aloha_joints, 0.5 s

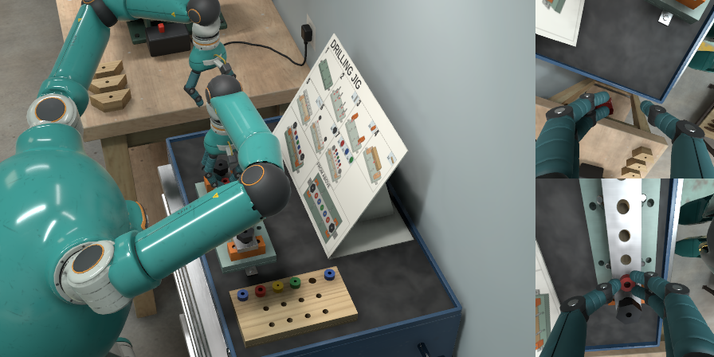R joints 132 40 -81 102 -64 85 95, 384 32 80, -3 1 -100, -99 10 3, 12, tips 0 -14 145, 12 15 146, -12 16 146. L joints 114 85 -65 110 -67 103 -111, 429 269 125, 0 1 -100, -97 -23 0, 42, tips 0 30 146, 12 -29 146, -12 -29 147. Torso joints 430. Base. Camera 9 -1226 1313, 25 68 -69, 93 -36 -2
[1.988, 1.481, -1.140, 1.927, -1.175, 1.806, -1.944, 0.34, 0.000, 0.030, 0.146, 0.012, -0.029, 0.146, -0.012, -0.029, 0.147, 2.300, 0.706, -1.420, 1.787, -1.111, 1.485, 1.650, 0.10, 0.000, -0.014, 0.145, 0.012, 0.015, 0.146, -0.012, 0.016, 0.146, 0.430, 0.000, 0.000, 0.000]

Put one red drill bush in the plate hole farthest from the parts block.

[1.988, 1.481, -1.140, 1.927, -1.175, 1.806, -1.944, 0.33, 0.000, 0.030, 0.146, 0.012, -0.029, 0.147, -0.012, -0.029, 0.147, 2.296, 0.705, -1.423, 1.791, -1.116, 1.480, 1.653, 0.00, 0.000, -0.008, 0.143, 0.012, 0.010, 0.145, -0.012, 0.011, 0.144, 0.430, 0.000, 0.000, 0.000]
